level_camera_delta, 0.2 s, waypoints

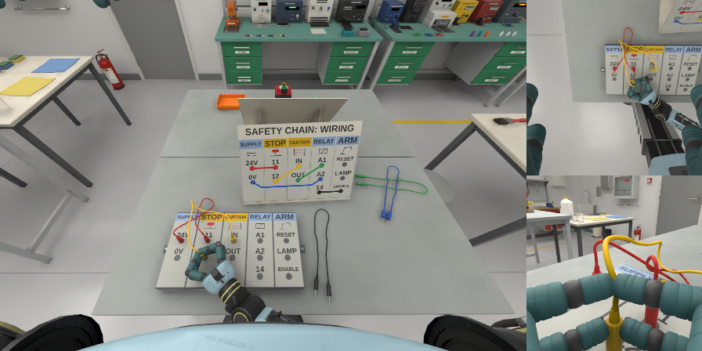R -191 587 173, -71 -1 70, 70 -2 71, 0, tips 19 -6 108, 19 6 107, -19 11 108, -19 -11 108. L -271 56 342, 0 100 0, 100 0 0, 112, tips 19 66 131, 19 -66 131, -19 -66 131, -19 66 131. Base. Head 0 53. Camera 1524, 0 80 61, 100 0 0

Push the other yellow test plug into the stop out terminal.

R500507500500500500500t500508493i500488490m500485488r500515488 L500500500 B500500500
